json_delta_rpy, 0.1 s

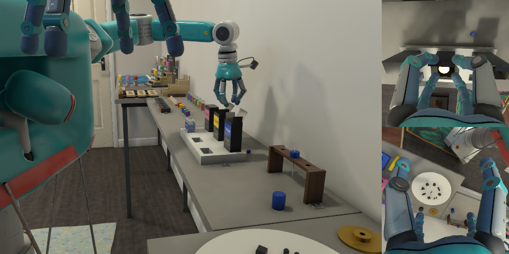R 294 -140 324, 0 0 -100, 0 100 0, 126, tips 0 -73 123, 72 0 123, 0 72 123, -72 0 123. L 405 559 156, 9 12 -99, 91 -41 3, 34, tips 0 24 123, 24 0 123, 0 -24 123, -24 0 123. Base. Camera 424 -423 321, -14 96 -25, 99 15 1

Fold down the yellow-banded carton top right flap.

{"left": {"position": {"x": 2.5, "y": -5.5, "z": 0.6}, "rotation": {"roll": 3.5, "pitch": 1.5, "yaw": 0.0}}}
